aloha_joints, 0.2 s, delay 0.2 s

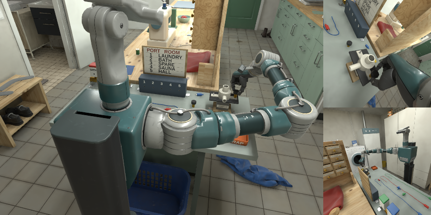R joints 88 70 -80 80 104 -64 -28, 594 -373 1008, 1 0 -100, 82 58 1, 14, tips 16 27 124, 16 67 125, 7 44 65, -10 41 58, -22 40 53. Torso joints 666. Base. Camera -380 -223 1558, 80 18 -58, 22 -97 0
[1.533, 1.215, -1.401, 1.394, 1.824, -1.110, -0.495, 0.14, 0.016, 0.027, 0.124, 0.016, 0.067, 0.125, 0.007, 0.044, 0.065, -0.010, 0.041, 0.058, -0.022, 0.040, 0.053, 0.666, 0.000, 0.000, 0.000]

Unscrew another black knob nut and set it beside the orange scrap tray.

[1.576, 1.250, -1.467, 1.664, 1.236, -1.124, 0.602, 0.13, 0.016, 0.028, 0.124, 0.016, 0.067, 0.125, 0.007, 0.045, 0.064, -0.010, 0.041, 0.058, -0.021, 0.040, 0.053, 0.666, 0.000, 0.000, 0.000]
